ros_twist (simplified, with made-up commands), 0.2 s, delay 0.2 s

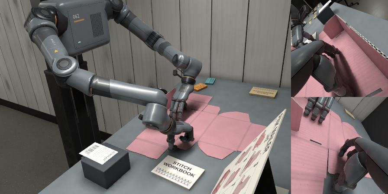R 662 -123 7, 5 12 -99, 31 94 13, 28, tips 17 15 108, 27 76 109, 6 44 75, -13 40 67. L 541 77 16, 0 -3 -100, -3 100 -3, 96, tips 17 11 122, 29 -106 123, 6 -107 124, -18 -107 121. Base. Camera 1089 -874 627, -55 71 -43, 81 58 -8

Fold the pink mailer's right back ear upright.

right_twist: {linear: {x: 0.000, y: 0.013, z: 0.062}, angular: {x: 0.42, y: -0.14, z: 0.00}}
right_gripper: {position: 0.027}
right_thumb: {thumb_x: 0.006, thumb_y: 0.005, thumb_z: -0.002}
right_index: {index_x: 0.000, index_y: 0.000, index_z: 0.000}
right_middle: {middle_x: 0.000, middle_y: 0.000, middle_z: 0.000}
right_ring: {ring_x: 0.000, ring_y: 0.000, ring_z: 0.000}
left_twist: {linear: {x: 0.000, y: 0.000, z: 0.000}, angular: {x: 0.00, y: 0.00, z: 0.00}}
left_gripper: {position: 0.096}
left_thumb: {thumb_x: 0.000, thumb_y: 0.000, thumb_z: 0.000}
left_index: {index_x: 0.000, index_y: 0.000, index_z: 0.000}
left_middle: {middle_x: 0.000, middle_y: 0.000, middle_z: 0.000}
left_ring: {ring_x: 0.000, ring_y: 0.000, ring_z: 0.000}
cmd_vel: {linear: {x: 0.000, y: 0.000}, angular: {z: 0.00}}
